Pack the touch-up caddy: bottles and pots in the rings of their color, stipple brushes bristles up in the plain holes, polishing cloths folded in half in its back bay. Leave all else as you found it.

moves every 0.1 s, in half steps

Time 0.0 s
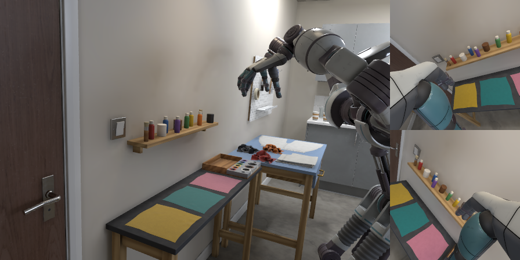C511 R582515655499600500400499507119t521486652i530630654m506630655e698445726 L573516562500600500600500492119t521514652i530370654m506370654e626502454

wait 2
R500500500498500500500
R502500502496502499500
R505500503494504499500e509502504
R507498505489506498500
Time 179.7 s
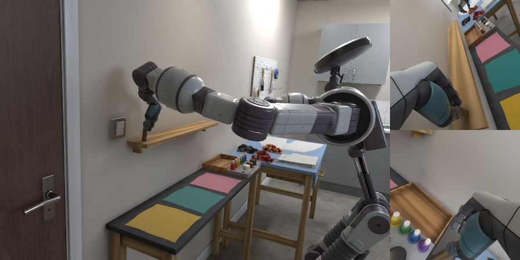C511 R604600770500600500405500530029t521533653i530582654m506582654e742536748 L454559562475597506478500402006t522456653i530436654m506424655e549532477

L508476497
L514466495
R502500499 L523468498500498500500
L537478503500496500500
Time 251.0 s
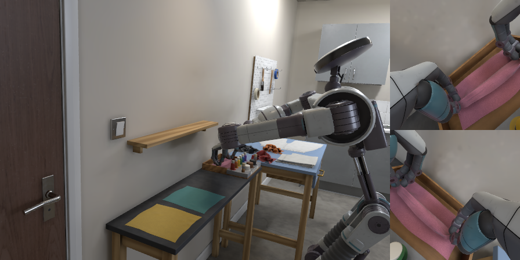C511 R575646768504600499405504531000t522554651i531569654m506567653e699536756 L551646725503600498579496439000t524445651i530427653m507438654e549572596

R505512497499500491500e493512500 L503512498
R503512500499500496500e497510500 L500512500498500497500
R500514500 L502514499
R500508500 L500508500
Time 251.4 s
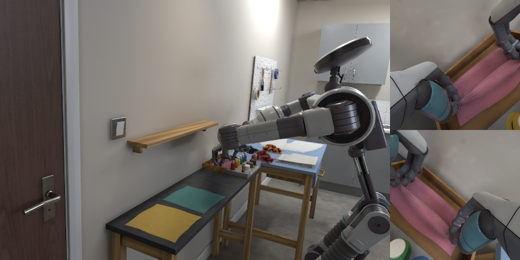C511 R576648768508600497405509530000t522554651i531569654m506567653e698538756 L551648725507600495579492439000t524445651i530427653m507438654e550573597

hold
hold
L500500500
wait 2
Rt502514494i499489495m500498499 Lt500487494i499509497m500503497
Rt500496500i499502499m500508501 Lt499505500i500499500m499491500
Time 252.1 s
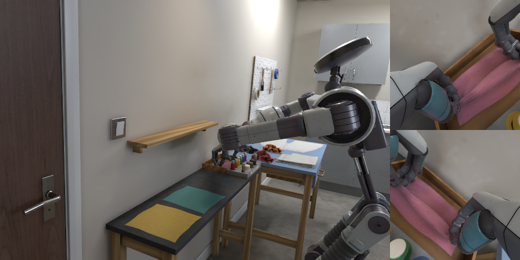C511 R576648767508600497405509530000t522554651i531569654m506567653e698538756 L551649725507600495579492439000t524445651i530427653m507438654e550574597

Rt500481503i499513501m500516502 Lt498520503i500490502m499486500
Rt500477503i499515501m500516502 Lt498524503i500488502m500479502
Ri500513501 Lt498520502m500484501
Rt500492500m500504500 Lt499509500i500496500
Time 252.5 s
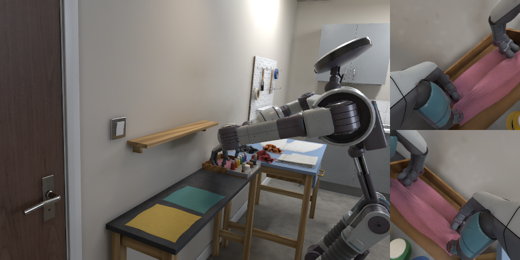C511 R576648767508600497405509530030t522533653i530583655m506583655e698538756 L551649725507600495579492439029t521466653i530416655m506418654e550574597

Rt500498500i500501500 Lt500502500m500497500
hold
hold
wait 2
R498500501501500502500t500504500i500498500m500497500 L497500502501500502500t500496500i500502500m500503500
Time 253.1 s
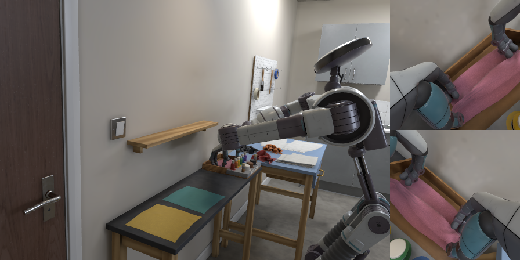C511 R576648767508600497405509530033t522531653i530584655m506584654e698538756 L551649725507600495579492439033t521468653i530415654m506415654e550574597

R497500502502500506500t500507500i500494500m500494500 L492500503503500505500t500493500i500506500m500506500
R497500502502500506500t500510500i500491500m500491500 L491500504503500505500t500490500i500509500m500509500
R498500501502500506500t500505500i500495500m500495500 L491500504503500505500t500495500i500505500m500505500
R497500502502500506500t500504500i500495500m500495500 L491500504503500505500t500496500i500505500m500505500
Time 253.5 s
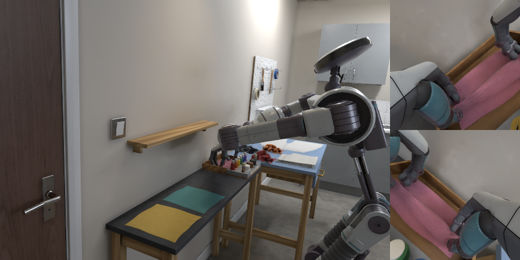C511 R575648768504600499405504530016t522540653i530576655m506576654e699539756 L549648726503600498579496439016t522460653i530423655m506423655e550574597

R498502501502500506500t500502499i500498499m500499499 L492502503503500505500i500502500m500501500
R497502502502500506500t501511497i500492498m500496499 L494502502503500505500t501489497i500507498m500504499
R498504501501500504500t500502500i500498500m500498500 L497504502503500505500t500498500i500502500m500502500
R498506501501500504500t500505499i500497500m500498500 L497506502t500494498i500504499m500503499
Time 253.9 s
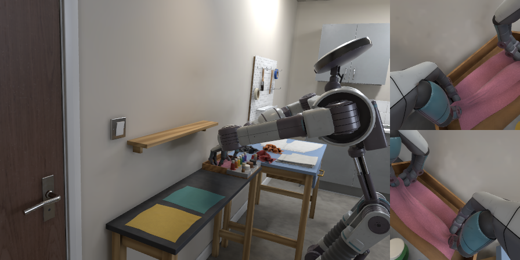C511 R575649768500600500405501530006t522546652i530571654m506573654e700540756 L548649726500600500579500439007t522454652i530428654m506426654e550575596

R498508501t501511496i500493497m500496498 L497506502501500502500t499504501i500498501m500500501
R500508500t501516494i500489496m500494497 L498506501501500502500i500499501
R500506500t501509497i500494498m500496499 L500506500
Rt500504499i500496499m500499500
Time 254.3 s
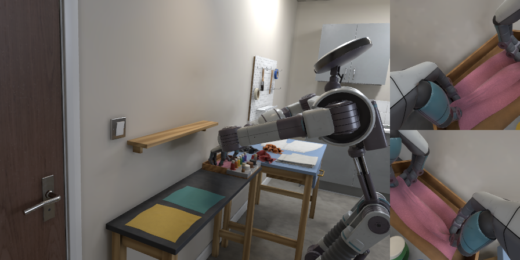C511 R575650768499600500405499530000t522551650i530569653m506569652e700541756 L548650727499600501579501439010t521457653i530427655m506426655e550575596

Rt500502500i500497499m500501501
Rt500500501i500498500
Rt500498501i500499500m500501501
Rt500497501i500500501m500501501
hold
Rt499496501i500502501m500502501 Lt500503500i500497499m500497499
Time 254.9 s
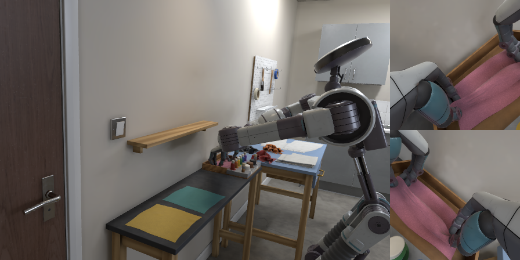C511 R575650768499600500405499530001t522549652i530569654m506570654e700541756 L548650727499600501579501439010t521457653i530427655m506426655e550575596

R500502500t499489502i500509501m500509501 L497502502499500498500t500507500i500492499m500494499
Rt499481502i500518501m500517501 L494502502t500510501i500488500m500491500
Rt500479501i500520500m500517500 L495502503t500508500i500492500
Rt500483500m500513500 L495500503i500495500
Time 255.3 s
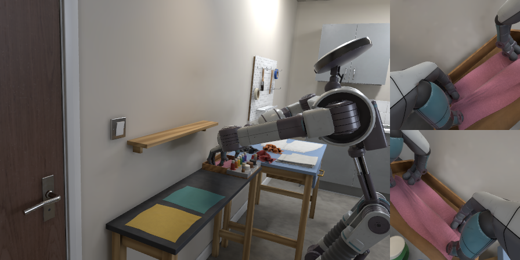C511 R575650768499600500405499530038t521529654i530587655m506587655e700541756 L547650727500600500579500439028t521466653i530417654m506418654e551575597

Rt500488499 L493500505i500498501m500498500
R498500501t500496499 L492500503m500498500
Rt501500500 L494502502m500498500
R498500501t500502500 L496502501i500501500m500499500
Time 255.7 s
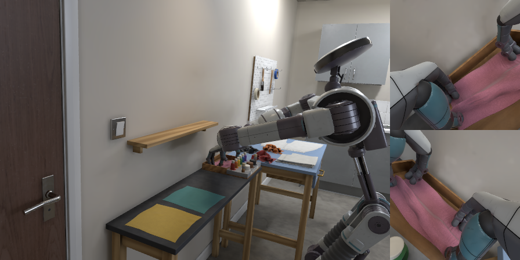C511 R574650768499600500405499530048t522523653i530591655m506591655e700541756 L546650728500600500579500439031t521467653i530417655m506416654e551575597

L498502501
R498502501t500501500 Lm500501500
R497500502
Li500499500
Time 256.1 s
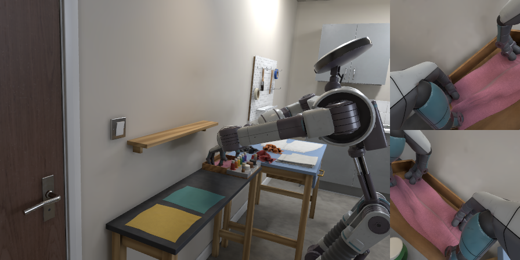C511 R574650769499600500405499530047t521524653i530591655m506591655e699541756 L546650728500600500579500439030t521467653i530417655m506417654e551575597

R498500501
R498502501
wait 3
L500488500t500498500i500503500m500503500e496488501
L498478501t500494500i500505500m500505500e493482500
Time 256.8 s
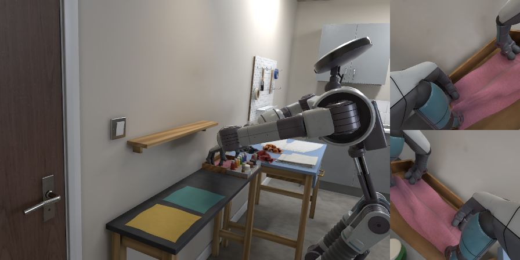C511 R574651769499600500405500530046t521524653i530591655m506591654e699541756 L546650728500600500579500439030t521467653i530417655m506417654e551575597

L497474502t500491500i500505500m500505500
L497482502t500497500i500505500m500505500
L497490502t500497500i500505500m500505500
L495496503t500501500i500501500m499500500
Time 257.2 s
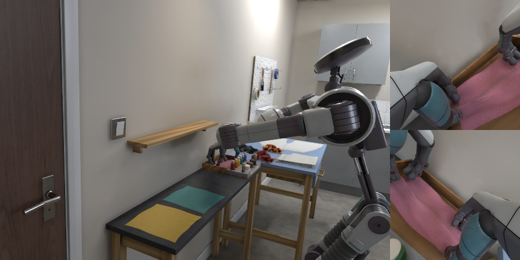C511 R574651769499600500405499530046t521524653i530591654m506591654e699541756 L545646728500600500579500439017t521461653i530424655m506424654e550572597

L495500503501500502500t501490498i500506498m500503499
L493500505t500500501i500502500m500501500
L495504503t500498500
L498510501t501494498i500504499m500503499
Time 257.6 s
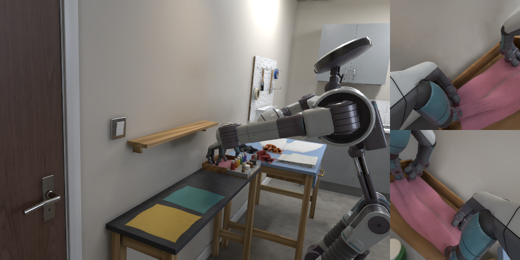C511 R574651769499600500405499530046t521524653i530591654m506591654e699541756 L544646729499600501579501439011t521458653i530427654m506426654e550572598

L500514500t500499500i500499500m500501500
L500516500t500501500i500499500
L498514501t499504502i500497501m500499501
L500512500
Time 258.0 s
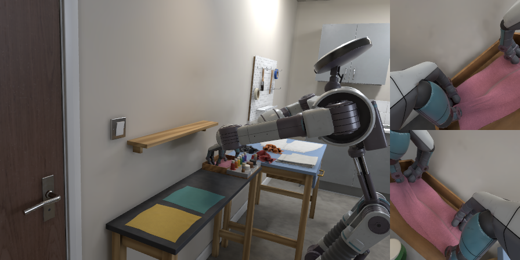C511 R574651769499600500405499530046t521524653i530591654m506591654e699541756 L544649729499600501579501439010t521457653i530427654m506427654e551574598

L500510500
L500508500
hold
L500502500
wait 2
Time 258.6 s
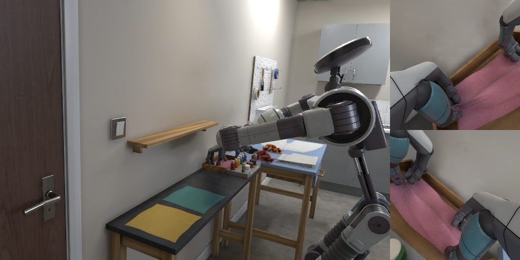C511 R574651769499600500405499530046t521524653i530591654m506591654e699541756 L544650729499600501579501439011t521457653i530426655m506426655e551575598

hold
L501496502t501501499
L502494506
L504494512
R500500500 L506498515e507492517
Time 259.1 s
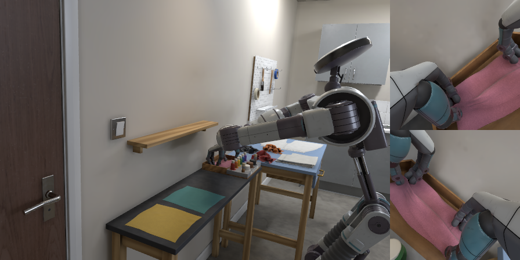C511 R574651769499600500405499530046t521524653i530591654m506591654e699541756 L544649730499600501579501439011t522458653i530426655m506426655e552575599

L505504514t500500501
L503506508
L502508503
hold
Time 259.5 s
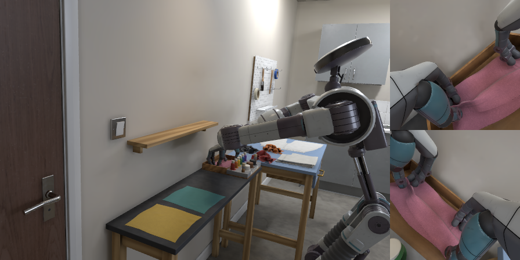C511 R574651769499600500405499530047t521524653i530591654m506591654e699541756 L545650732499600501579501439011t522458653i530426655m506427654e553574601

hold
hold
L503502498t500503500i500497500m500496500
L507502495t500506500i500493500m500491500
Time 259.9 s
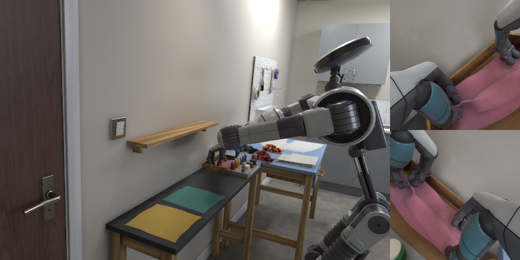C511 R574651769499600500405499530047t521524653i530591654m506591654e699541756 L545650732499600501579501439014t522459654i530425654m506425654e553575601

L509502496t500509500i500490500m500486500
L511502495t500513500i500487500m500483500
L511500495t500514500i500484500m501482500
L509500496t500513499i500484499m501483499
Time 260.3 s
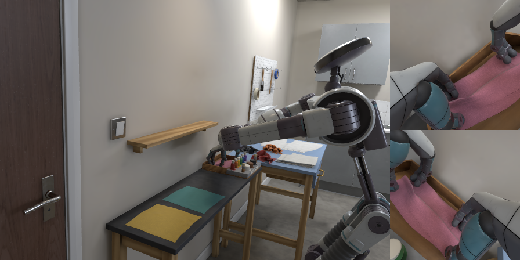C511 R574651769499600500405499530047t521524653i530591654m506591654e699541756 L547650731499600501579501439045t522473653i530409654m506405654e552575600

L508502497t500510500i500492500
L508502494t500504500i500500501
L508500494t500495500i500500501m499497501
L508500494t501486499i500505500m499503501
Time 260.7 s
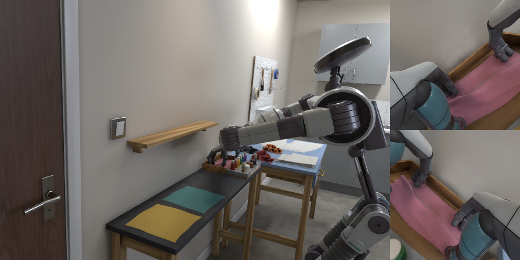C511 R574651769499600500405499530047t521524653i530591654m506591654e699541756 L549650730499600501579501439055t522476653i530404655m506397654e552575599

L509502496t501477496i500511498m499507500
L509502496t502473493i500516497m500511499
L509500496t501482496m500509499
L508500494t499520503i500493501m500504501
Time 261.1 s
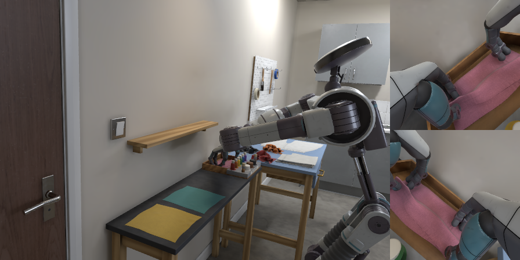C511 R574651769499600500405499530047t521524653i530591654m506591654e699541756 L551650729499600501579501439016t523450648i530419652m506408653e552576599

hold
Lm500499501
hold
Lm500499501
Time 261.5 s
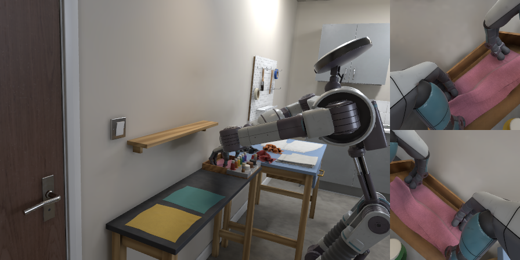C511 R574651769499600500405499530047t521524653i530591654m506591654e699541756 L551650728499600501579501439049t521476653i530407654m506407654e552576598

L500500500t500496501i500501501m500501501
L498496501t500492500i500504500m500505500
L497490502499500498500t500489500i500508500m500508500
L493490505t500489500i500510500m500510500e496486505
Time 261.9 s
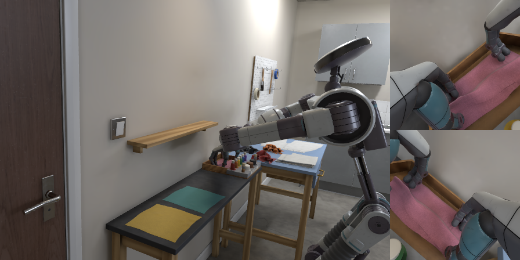C511 R574651769499600500405499530047t521524653i530591654m506591654e699541756 L551649728500600500579501439035t522468653i530413654m506413654e552576598

L492492503t500490500i500511500m500511500
L490496503t500491500i500511500m500511500
L490496503t500499499i500502499m500502499
L488498504t501490497i500508498m500504498
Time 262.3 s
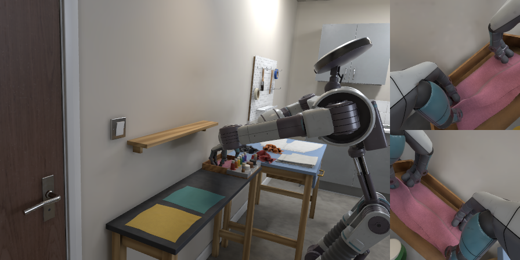C511 R574651769499600500405499530047t521524653i530591654m506591654e699541756 L549648729500600500579500439017t522460653i530423654m506423654e551574599

L491500504t499500500i500502500m500503500
L491502504t499500501
L491502504501500502500t500502501m500499501
L490502503502500503500t501488496i500508497m500503498
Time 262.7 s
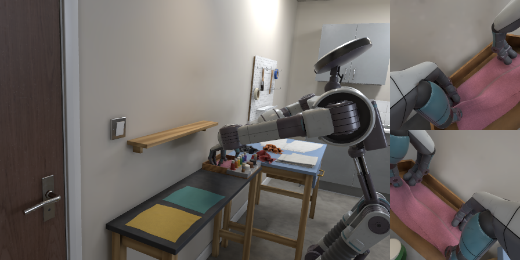C511 R574651769499600500405499530047t521524653i530591654m506591654e699541756 L547648730499600501579501439012t521458653i530425654m506425654e552574600

L491504501502500503500t500501500i500499500m500501500
L494508502502500503500t500494498i500504499m500503499
L497510502502500503500t501491497i500506498m500504499
L498510501502500503500t502487496
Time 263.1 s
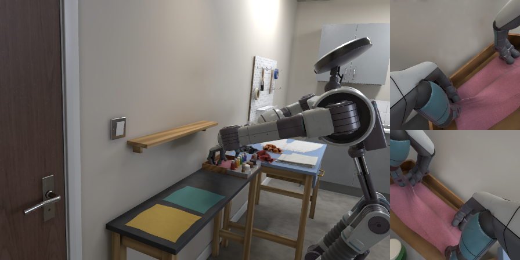C511 R574651769499600500405499530047t521524653i530591654m506591654e699541756 L546650730497600502579504439000t522450650i530431653m506429653e552575599

Lt501492498
L500504500t501495499i500504499
L500502500t500497499i499503499m500501500
Lt500499500i499502500m500500501
Lt500502501i500501500
Lt500503501i500500501
Lt500503501m500499500
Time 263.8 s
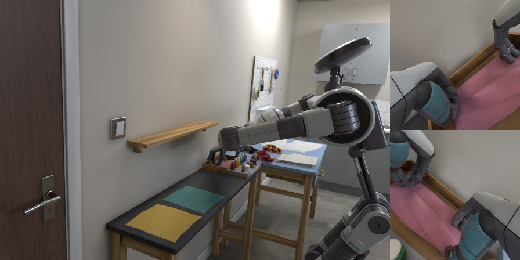C511 R574651769499600500405499530047t521524653i530591654m506591654e699541756 L546651730496600503579505439000t522451651i530429654m506430653e552576599

Lt500504501
Lm500499501
Li500499500
Lt500503501
hold
L502502499t499506502i500496501m500496501
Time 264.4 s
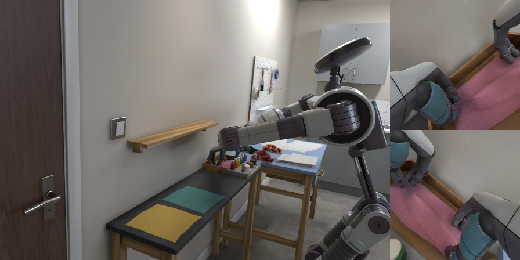C511 R574651769499600500405499530047t521524653i530591654m506591654e699541756 L546650730496600503579505439003t522453652i529429654m506430654e552575599

L503502498t499514502i500488501m500487501
L506502498t500522501i500481500m500480500
L508504497t500522501i500482500m500480500
L508504497499500498500t500520500m500488500
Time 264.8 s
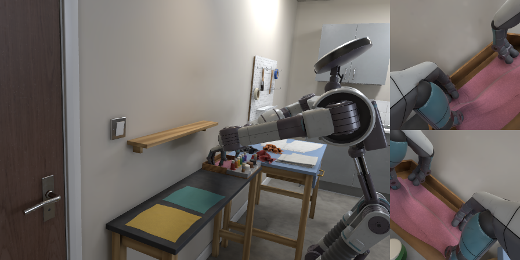C511 R574651769499600500405499530047t521524653i530591654m506591654e699541756 L547650730497600503579505439037t521469653i530412655m506411654e552576599

L505504497t500515500
L506504498t500512500
L506504498
L506504498
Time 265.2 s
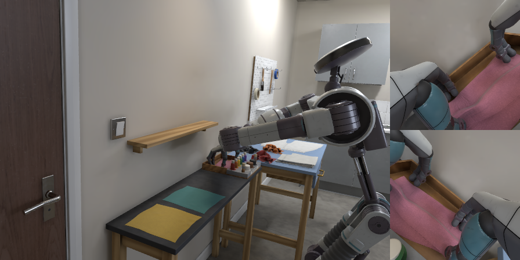C511 R574651769499600500405499530047t521524653i530591654m506591654e699541756 L548650730497600502579503439054t521482653i530407655m506407655e552576599

L507504495t500504500
L507504495t500496500i500503499m500502499
L508504497499500498500t500489500i500506499m500503499
L506504498t501484499i500509499m500505499
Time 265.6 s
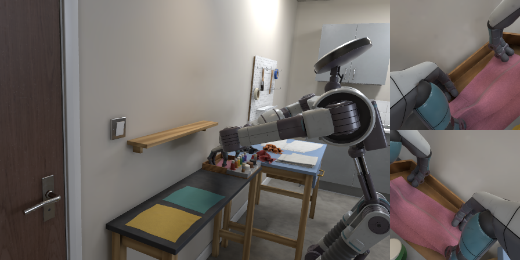C511 R574651769499600500405499530047t521524653i530591654m506591654e699541756 L549650729498600502579503439050t521480653i530410654m506408654e552576598

L506504498t501484498i500508499
L506502498t500491499m500504500e498494501
L506502498t500498500i500503500m500503500
L504500499t499502501i500501500
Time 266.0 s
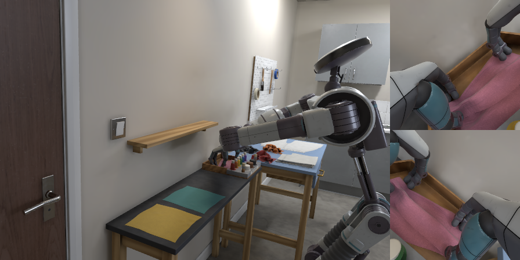C511 R574650769499600500405499530047t521524653i530591654m506591655e699541756 L550651728498600502579503439030t522466652i530417653m506413654e551575598

Lt500503501i500500501m500502500
Lt500503501
Lt500503501
Lm500502501
L500496500499500498500t500499500i500502499m500502500
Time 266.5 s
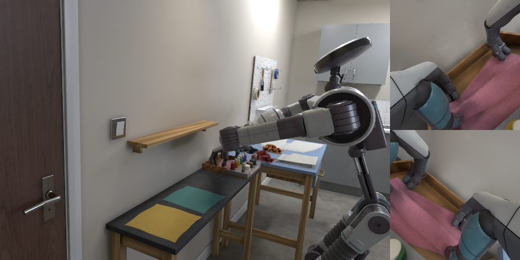C511 R574651769499600500405499530047t521524653i530591654m506591655e699541756 L551651728498600502579502439032t522469653i529416654m506415654e551575598

L500482500498500497500t500494499i500505499m500504500
L498470501497500495500t500490498i500508499m500504499
L498468501495500493500i500506499
L502478499495500493500t500496500i500503500m500503500
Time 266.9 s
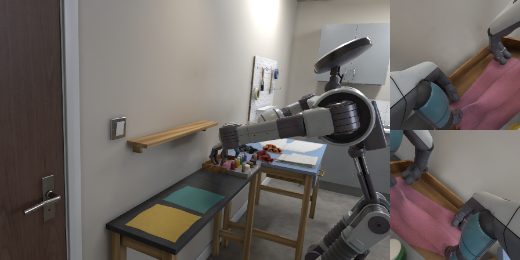C511 R574651769499600500405499530047t521524653i530591654m506591655e699541756 L551645728502600499579498439018t522460651i529424653m506419653e551573599

L508490497495500493500t499508502i500492501m500496501
L511498495497500495500m500496501
L514500492496500498500
L514504492496500498500
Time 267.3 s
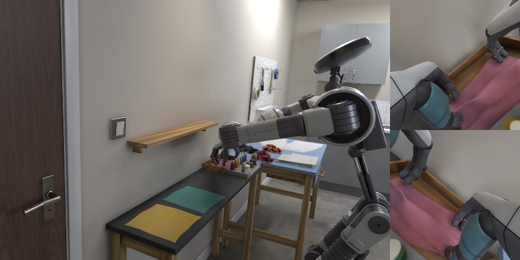C511 R574651769499600500405499530047t521524653i530591654m506591655e699541756 L553645727505600496579494439031t521468653i529416654m506416654e551573599

L510508497
L506516498e501502502
L502522499
L500524500
